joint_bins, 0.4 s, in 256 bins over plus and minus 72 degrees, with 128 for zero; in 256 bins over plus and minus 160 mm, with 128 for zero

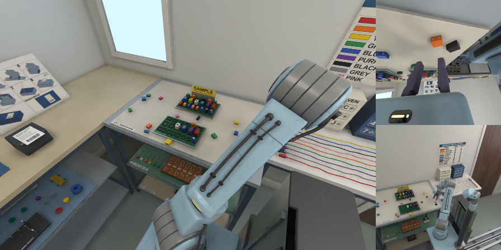R joints 129 34 22 110 -9 67 -160, -47 -404 65, 42 18 -89, -44 90 -3, 31. Torso joints 483. Base. Head -63 43. Camera -23 110 626, 33 -65 -68, -89 -45 0

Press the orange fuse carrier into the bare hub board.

132 134 128 121 124 140 120 109 128 128 128 128 128 128
